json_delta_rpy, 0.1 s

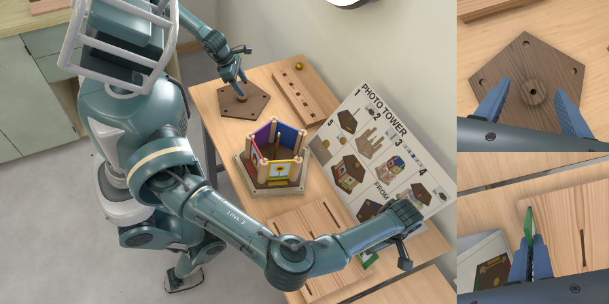R 488 -492 104, -5 0 -100, -100 -1 5, 4. L 424 211 78, 39 -25 -89, -55 -84 -1, 59. Base. Camera 24 -649 1052, 20 52 -83, 93 -38 -1

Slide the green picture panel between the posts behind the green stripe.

{"right": {"position": {"x": -0.5, "y": 1.3, "z": 8.0}, "rotation": {"roll": -0.1, "pitch": 0.2, "yaw": 0.6}, "grip": 0.00}}
